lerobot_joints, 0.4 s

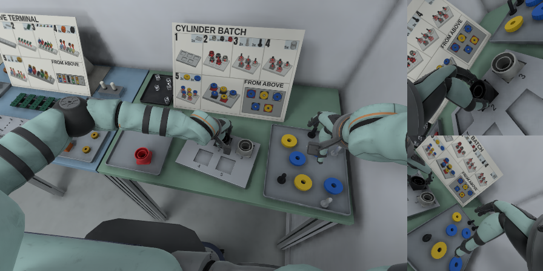R joints 2 147 -28 132 66 -6 76, 370 -398 203, 0 0 -100, 100 0 0, 81, tips 13 -10 103, 20 89 104, 5 90 105. L joints 86 5 -87 75 64 -73 99, 467 -172 40, 0 0 -100, -92 40 0, 41, tips 13 -11 105, 20 -64 106, 4 -65 106. Torso joints 282. Base. Camera 74 -198 661, 54 12 -83, 11 -99 -8
{"right_j1.pos": 2.5, "right_j2.pos": 147.1, "right_j3.pos": -27.7, "right_j4.pos": 132.4, "right_j5.pos": 66.1, "right_j6.pos": -5.9, "right_j7.pos": 75.7, "right_grip.pos": 100, "right_thumb_x.pos": 12.6, "right_thumb_y.pos": -10.3, "right_thumb_z.pos": 103.3, "right_index_x.pos": 19.9, "right_index_y.pos": 88.9, "right_index_z.pos": 104.3, "right_middle_x.pos": 5.3, "right_middle_y.pos": 89.6, "right_middle_z.pos": 105.3, "left_j1.pos": 86.2, "left_j2.pos": 5.3, "left_j3.pos": -87.5, "left_j4.pos": 74.7, "left_j5.pos": 64.0, "left_j6.pos": -73.1, "left_j7.pos": 98.8, "left_grip.pos": 51, "left_thumb_x.pos": 13.2, "left_thumb_y.pos": -10.9, "left_thumb_z.pos": 104.6, "left_index_x.pos": 19.8, "left_index_y.pos": -64.5, "left_index_z.pos": 105.5, "left_middle_x.pos": 4.2, "left_middle_y.pos": -64.5, "left_middle_z.pos": 105.6, "t1.pos": 281.7, "forward.pos": 0.0, "left.pos": 0.0, "turn_left.pos": 0.0}

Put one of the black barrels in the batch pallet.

{"right_j1.pos": 2.3, "right_j2.pos": 147.1, "right_j3.pos": -27.5, "right_j4.pos": 132.3, "right_j5.pos": 66.1, "right_j6.pos": -5.9, "right_j7.pos": 75.7, "right_grip.pos": 100, "right_thumb_x.pos": 12.6, "right_thumb_y.pos": -10.3, "right_thumb_z.pos": 103.3, "right_index_x.pos": 20.0, "right_index_y.pos": 88.9, "right_index_z.pos": 104.3, "right_middle_x.pos": 4.9, "right_middle_y.pos": 89.6, "right_middle_z.pos": 105.3, "left_j1.pos": 85.8, "left_j2.pos": 5.2, "left_j3.pos": -87.7, "left_j4.pos": 74.4, "left_j5.pos": 63.5, "left_j6.pos": -72.8, "left_j7.pos": 98.7, "left_grip.pos": 32, "left_thumb_x.pos": 15.6, "left_thumb_y.pos": -33.0, "left_thumb_z.pos": 100.6, "left_index_x.pos": 17.8, "left_index_y.pos": -49.5, "left_index_z.pos": 102.5, "left_middle_x.pos": 4.2, "left_middle_y.pos": -56.5, "left_middle_z.pos": 103.5, "t1.pos": 281.6, "forward.pos": 0.0, "left.pos": 0.0, "turn_left.pos": 0.0}
